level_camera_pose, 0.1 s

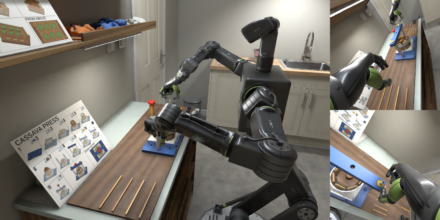R 31 480 1228, 1 100 -1, -96 1 27, 23, tips 16 21 107, 17 72 108, 6 44 70, -10 42 61, -22 40 56. L -20 462 777, -8 97 25, 33 26 -91, 35, tips 15 -22 124, 24 -72 125, 6 -72 125, -10 -40 66, -21 -39 60. Base. Camera 699, 0 40 91, 100 0 0
R508620557501600499404501527023t500500500i500500500m500500500r500500500l500500500 L495615444492597525533526409035t500500500i500500500m500500500r500500500l500500500 B500500500

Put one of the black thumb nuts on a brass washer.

R508617557501600499404501527024t500499500i500502500m500500504r500500502l500499502 L495615444492597525533526409036i500499500l501500499
